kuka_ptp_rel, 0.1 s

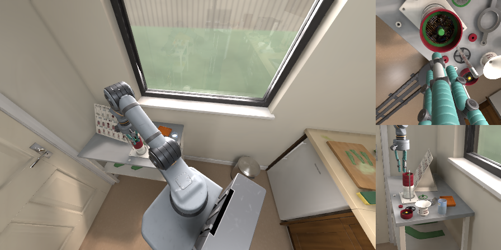R joints 15 -9 49 97 -10 40 -45, 605 -86 230, -1 0 -100, 46 -89 0, 24. Torso joints 939. Base. Camera -14 106 991, 40 -54 -75, -80 -60 0

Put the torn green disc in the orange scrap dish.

PTP_REL {A1 0.16, A2 0.50, A3 2.26, A4 -4.80, A5 -0.69, A6 2.97, A7 -1.86}
